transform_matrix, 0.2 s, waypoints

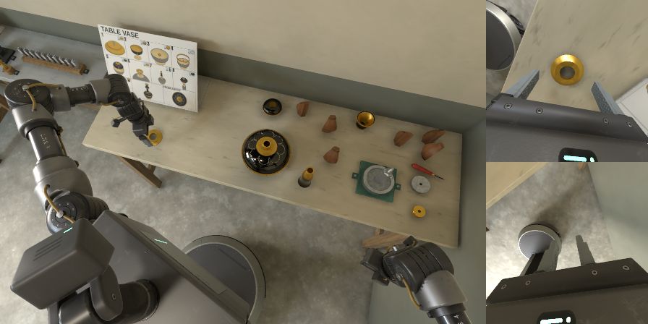R 416 -415 182, 0 0 -100, 7 -100 0, 34. L 397 525 54, 0 -1 -100, 75 66 0, 102. Base. Camera 214 -144 1098, 26 24 -93, 58 -81 -5
right matrix: 0.998 0.070 -0.002 0.416 0.070 -0.998 -0.005 -0.415 -0.003 0.004 -1.000 0.182; gripper: 0.034
left matrix: -0.660 0.751 0.001 0.397 0.751 0.660 -0.005 0.525 -0.005 -0.003 -1.000 0.054; gripper: 0.102
base: 0.000 0.000 0.000

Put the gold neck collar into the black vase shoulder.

right matrix: 0.998 0.070 -0.003 0.416 0.070 -0.998 -0.004 -0.415 -0.003 0.004 -1.000 0.182
left matrix: -0.661 0.750 0.002 0.397 0.750 0.661 -0.002 0.526 -0.003 0.000 -1.000 0.053
